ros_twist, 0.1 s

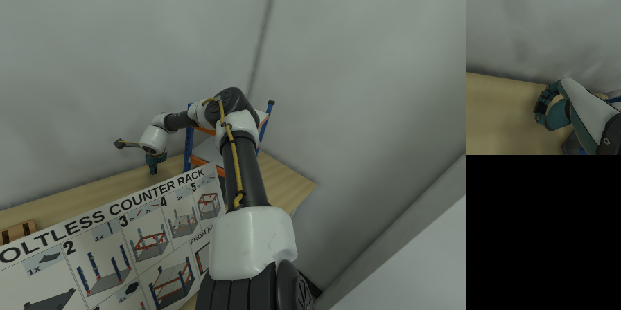R 487 -639 40, 0 0 -100, 50 -86 0, 22, tips 15 28 124, 24 65 125, 6 65 125, -10 41 59, -21 38 54. Base. Head -76 29. Camera 113 -94 555, 10 -84 -53, -95 -24 19

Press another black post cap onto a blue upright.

twist: {linear: {x: -0.003, y: 0.003, z: 0.070}, angular: {x: 0.00, y: 0.00, z: 0.00}}
gripper: {position: 0.007}
thumb: {thumb_x: 0.000, thumb_y: 0.000, thumb_z: 0.000}
index: {index_x: 0.000, index_y: 0.000, index_z: 0.000}
middle: {middle_x: 0.000, middle_y: 0.000, middle_z: 0.000}
ring: {ring_x: 0.000, ring_y: 0.000, ring_z: 0.000}
little: {little_x: 0.000, little_y: 0.000, little_z: 0.000}
cmd_vel: {linear: {x: 0.000, y: 0.000}, angular: {z: 0.00}}
head: {pan: 0.00, tilt: 0.00}
